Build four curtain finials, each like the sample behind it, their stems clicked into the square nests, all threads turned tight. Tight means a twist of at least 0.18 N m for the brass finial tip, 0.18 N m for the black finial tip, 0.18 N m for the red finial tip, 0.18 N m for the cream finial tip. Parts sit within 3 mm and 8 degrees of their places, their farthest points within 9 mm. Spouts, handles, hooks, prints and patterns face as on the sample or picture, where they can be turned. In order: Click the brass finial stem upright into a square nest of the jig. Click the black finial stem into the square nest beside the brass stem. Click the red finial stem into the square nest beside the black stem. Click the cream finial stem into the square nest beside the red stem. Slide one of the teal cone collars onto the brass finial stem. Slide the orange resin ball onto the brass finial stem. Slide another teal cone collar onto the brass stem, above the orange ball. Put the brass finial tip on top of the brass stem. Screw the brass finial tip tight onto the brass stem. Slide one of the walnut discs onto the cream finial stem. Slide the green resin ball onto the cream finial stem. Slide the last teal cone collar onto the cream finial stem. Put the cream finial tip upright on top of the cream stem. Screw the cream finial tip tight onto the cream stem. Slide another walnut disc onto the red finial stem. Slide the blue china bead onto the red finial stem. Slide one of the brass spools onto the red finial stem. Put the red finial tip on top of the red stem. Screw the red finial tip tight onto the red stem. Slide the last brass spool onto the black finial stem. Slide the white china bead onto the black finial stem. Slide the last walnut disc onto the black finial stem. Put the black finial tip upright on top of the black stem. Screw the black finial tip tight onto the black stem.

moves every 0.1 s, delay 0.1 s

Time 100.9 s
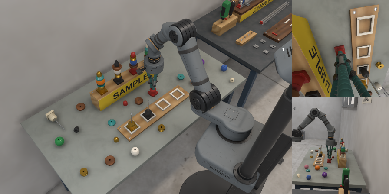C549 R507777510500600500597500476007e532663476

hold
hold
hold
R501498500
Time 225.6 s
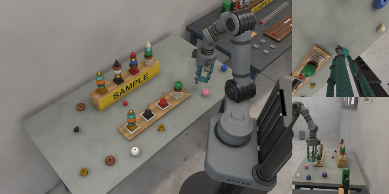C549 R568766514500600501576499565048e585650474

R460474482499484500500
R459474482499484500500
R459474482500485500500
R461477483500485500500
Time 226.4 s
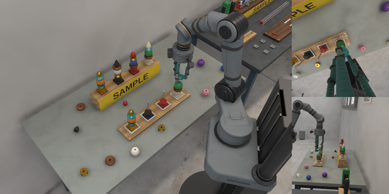C549 R539751501500600500542500591048e575648464

hold
hold
hold
R500500500
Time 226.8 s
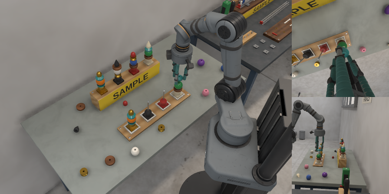C549 R539751501500600500541500591048e575648465

hold
hold
R500501501
R501503502
R502505502
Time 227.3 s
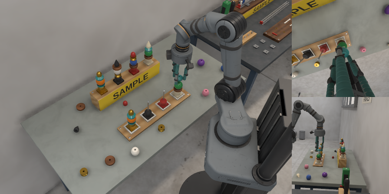C549 R539752501500600500541500591048e574648465

R501505502500500501500
R501505501
R501505501
R500505500
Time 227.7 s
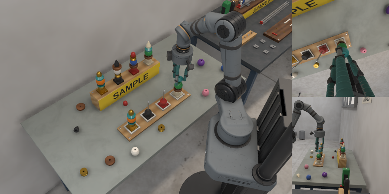C549 R539754501499600500541500591048e574649466

R499505500
R500506500
R500506500
R500506500
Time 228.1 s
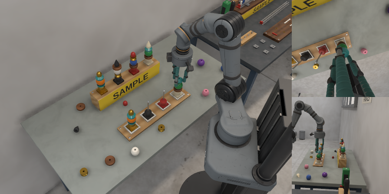C549 R539757501499600500541500591048e573649467

R500505500
R500505500
R500505500
R500505500
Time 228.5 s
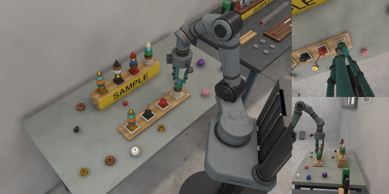C549 R539759501499600500541500591048e572650468

R500505500
hold
hold
R500501500500500500512
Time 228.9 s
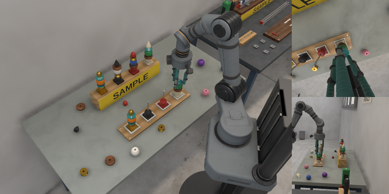C549 R539760501499600500541500591048e572650469

hold
hold
hold
hold
